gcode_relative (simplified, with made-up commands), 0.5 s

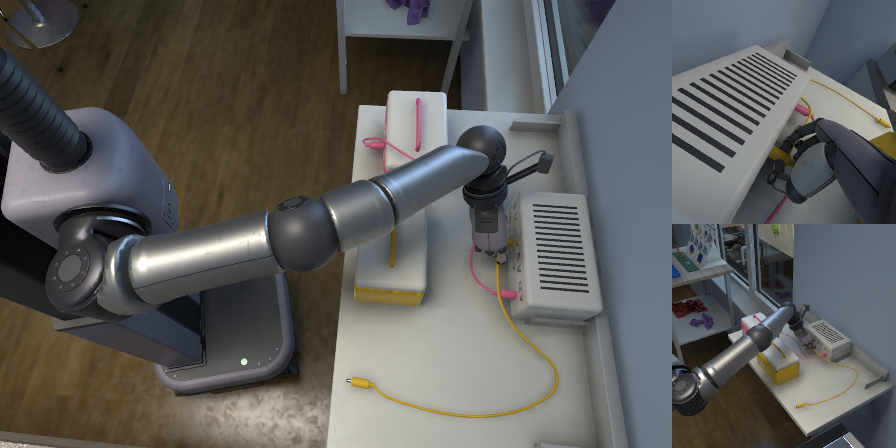R 670 -150 26, 42 5 -90, -30 -93 -20, 2, tips 14 28 90, 17 49 92, 6 37 55, -8 36 49. Base. Camera 368 -395 746, 4 42 -91, 99 -17 -4

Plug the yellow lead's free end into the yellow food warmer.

G91 G1 X0.2 Y0.0 Z0.0 A0.0 B0.0 C0.0 S12.8
M100 (thumb) -0.3 -8.2 1.3
M100 (index) -1.5 8.0 1.7
M100 (middle) 0.0 -1.7 4.4
M100 (ring) 0.0 -1.9 4.3
